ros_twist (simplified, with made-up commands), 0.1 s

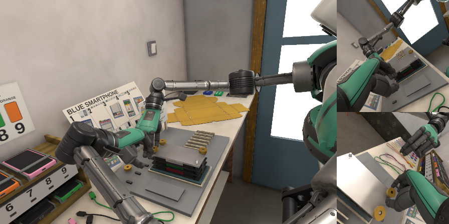R 566 68 108, 4 1 -100, -18 98 0, 19, tips 15 23 124, 15 71 126, 7 43 74, -10 41 65, -22 40 58. L 505 201 166, 0 -35 -94, 1 94 -35, 17, tips 15 -31 125, 23 -63 125, 6 -63 125, -10 -41 66, -21 -39 59. Base. Camera 198 558 494, 47 -79 -38, -87 -48 -9

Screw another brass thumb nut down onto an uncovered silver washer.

right_twist: {linear: {x: -0.021, y: -0.038, z: -0.005}, angular: {x: -0.08, y: 0.07, z: 0.00}}
right_gripper: {position: 0.020}
right_thumb: {thumb_x: 0.000, thumb_y: 0.000, thumb_z: 0.000}
right_index: {index_x: 0.000, index_y: 0.000, index_z: 0.000}
right_middle: {middle_x: 0.000, middle_y: 0.000, middle_z: 0.000}
right_ring: {ring_x: 0.000, ring_y: 0.000, ring_z: 0.000}
right_little: {little_x: 0.000, little_y: 0.000, little_z: 0.000}
left_twist: {linear: {x: 0.000, y: 0.000, z: 0.000}, angular: {x: 0.00, y: 0.00, z: 0.00}}
left_gripper: {position: 0.017}
left_thumb: {thumb_x: 0.000, thumb_y: 0.000, thumb_z: 0.000}
left_index: {index_x: 0.000, index_y: 0.000, index_z: 0.000}
left_middle: {middle_x: 0.000, middle_y: 0.000, middle_z: 0.000}
left_ring: {ring_x: 0.000, ring_y: 0.000, ring_z: 0.000}
left_little: {little_x: 0.000, little_y: 0.000, little_z: 0.000}
cmd_vel: {linear: {x: 0.000, y: 0.000}, angular: {z: 0.00}}
